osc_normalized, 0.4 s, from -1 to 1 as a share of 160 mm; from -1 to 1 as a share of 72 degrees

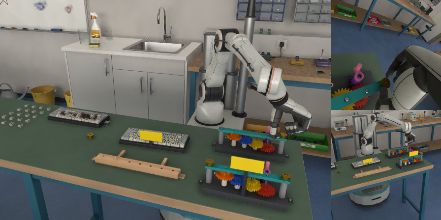R 479 365 944, 2 1 -100, -67 74 0, 17, tips 24 39 154, 24 93 156, 9 62 105, -14 57 94, -30 56 84. Base. Camera 1560 249 1513, -86 -30 -41, -32 95 0

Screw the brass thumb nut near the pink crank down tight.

[-0.007, 0.003, 0.000, -0.001, -0.002, 0.239, 0.75, 0.000, 0.000, 0.000, 0.000, 0.000, 0.000, 0.000, 0.000, 0.000, 0.000, 0.000, 0.000, 0.000, 0.000, 0.000, 0.000, 0.000, 0.000]
